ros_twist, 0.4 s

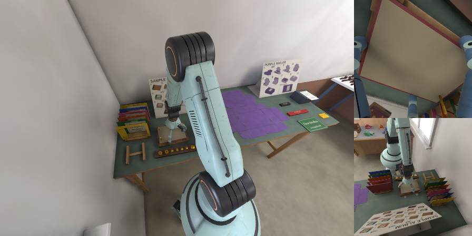R 379 -143 39, 0 0 -100, 49 87 0, 142, tips 0 -85 144, 75 43 144, -76 43 144. Base. Head -43 50. Camera 27 157 731, 47 -45 -76, -69 -73 0

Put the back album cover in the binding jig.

twist: {linear: {x: -0.001, y: -0.001, z: -0.008}, angular: {x: 0.01, y: 0.02, z: 0.00}}
gripper: {position: 0.142}
thumb: {thumb_x: 0.000, thumb_y: 0.000, thumb_z: 0.000}
index: {index_x: 0.000, index_y: 0.000, index_z: 0.000}
middle: {middle_x: 0.002, middle_y: 0.003, middle_z: -0.001}
cmd_vel: {linear: {x: 0.000, y: 0.000}, angular: {z: 0.000}}
head: {pan: 0.00, tilt: 0.00}
